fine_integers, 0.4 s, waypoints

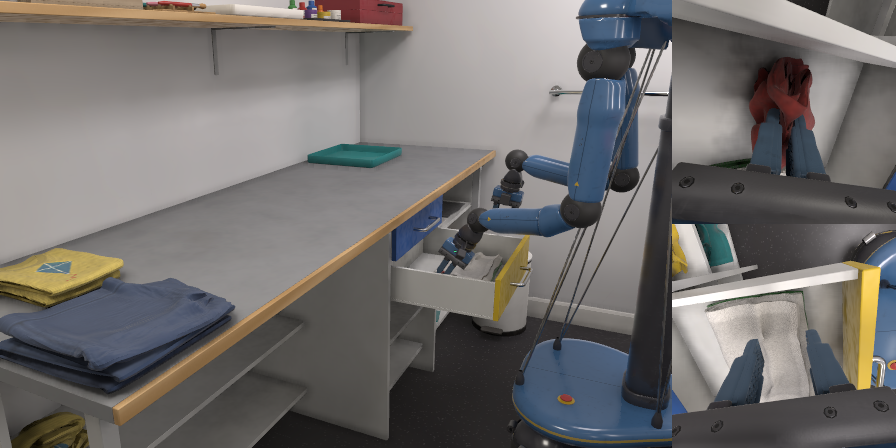R 376 -202 682, 18 0 -98, -98 -1 -18, 44. L 488 114 578, 49 8 -87, 87 1 50, 12. Base. Camera -25 1768 1273, 45 -85 -29, -89 -46 -2
37638,-20228,68169,-21387,21205,-1890,4430,48775,11354,57794,19291,19866,5982,1162,0,0,0

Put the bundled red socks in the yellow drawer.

37596,-20213,68159,-21386,21204,-1890,4430,45584,11297,55375,20581,21008,4359,612,1,-19,-1
